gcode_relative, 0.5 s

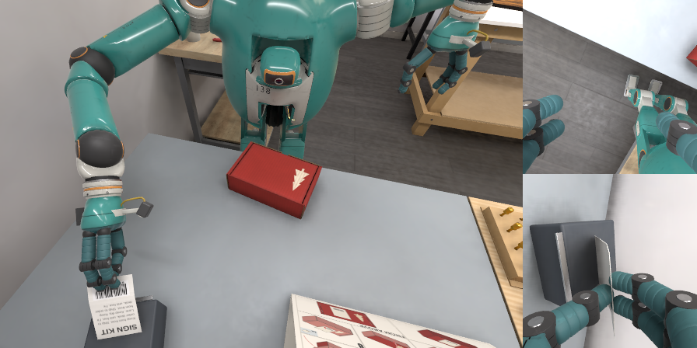R 692 -287 154, 80 17 -57, 56 11 82, 0, tips 0 -5 144, 12 8 146, -12 8 146. L 251 342 304, 0 0 -100, 18 -98 0, 79, tips 0 48 146, 12 -47 147, -12 -47 147. Base. Camera 800 -24 607, -63 -2 -78, -6 100 2

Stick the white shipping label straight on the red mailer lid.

T1 G91 G1 X-18.9 Y-3.7 Z46.8 A-1.2 B5.7 C-0.2 S0.0
T2 G91 G1 X0.0 Y0.0 Z0.0 A0.0 B0.0 C0.0 S79.0
